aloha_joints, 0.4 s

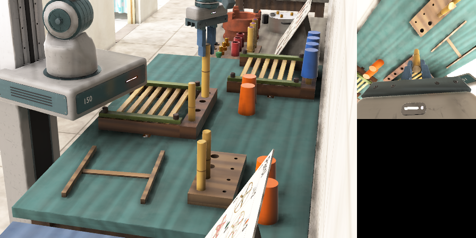R joints -18 11 1 122 0 46 35, 431 124 1080, 0 0 -100, -28 -96 0, 21. Torso joints 600. Base. Camera 1192 -1211 1542, -49 78 -40, 84 54 0
[-0.312, 0.197, 0.013, 2.136, -0.006, 0.808, 0.616, 0.19, 0.600, 0.000, 0.000, 0.000]

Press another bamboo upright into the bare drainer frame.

[-0.469, 0.128, 0.102, 2.170, -0.015, 0.846, 0.867, 0.00, 0.600, 0.000, 0.000, 0.000]
